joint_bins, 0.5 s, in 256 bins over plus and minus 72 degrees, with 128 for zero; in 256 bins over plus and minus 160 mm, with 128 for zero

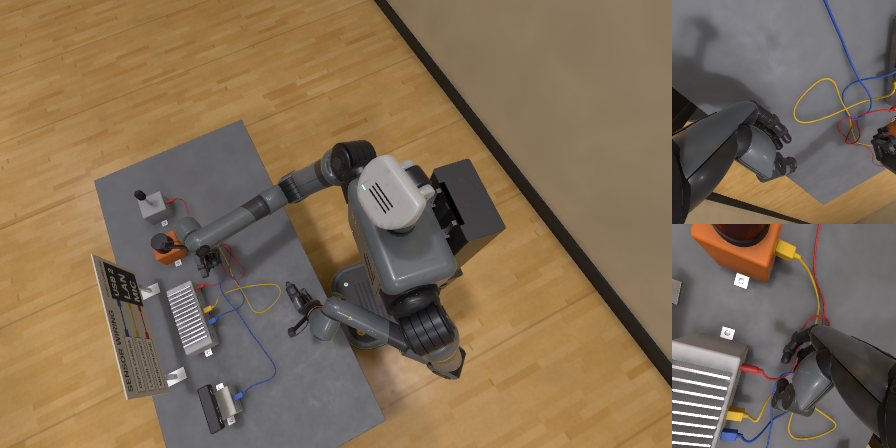R joints 29 24 -18 80 45 -94 125, 619 -184 72, 14 77 -63, -16 -61 -78, 11, tips 18 27 107, 26 66 109, 6 44 75, -13 40 66. L joints -20 23 -43 132 26 -61 145, 359 -41 102, 31 -94 -11, -2 -12 99, 22, tips 17 -28 123, 25 -66 125, 6 -66 125, -13 -41 66. Torso joints 709. Base. Camera 244 238 1287, -8 -35 -93, -95 31 -4

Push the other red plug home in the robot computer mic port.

120 130 131 143 128 121 132 29 128 128 128 128 128 128 128 128 128 128 128 128 128 128 128 128 128 128 128 58 128 128 128 128 128 128 128 128 128 128 128 128 128 128 128 128
